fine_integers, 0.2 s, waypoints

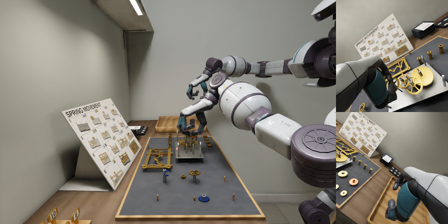R 639 -471 214, 0 0 -100, 100 9 0, 19, tips 24 31 133, 25 86 135, 9 54 93. L 725 -5 108, 8 6 -100, -99 -11 -9, 0, tips 24 -42 133, 28 -67 135, 9 -56 78. Base. Camera 794 851 357, 3 -99 -16, -100 -2 -3
63940,-47102,21365,21158,23202,-70,1881,2405,3077,13339,2525,8564,13508,871,5433,9283,72508,-452,10848,-22659,20331,-309,0,2431,-4243,13299,2753,-6727,13496,873,-5636,7822,0,0,0

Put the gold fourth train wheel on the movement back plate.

63930,-47067,21380,21156,23201,-64,1898,2435,3034,13317,2531,8571,13486,872,5435,9296,72527,-386,10447,-21531,21638,-471,39,2568,-5237,12894,2937,-5649,12865,876,-5639,7814,-2,12,-2
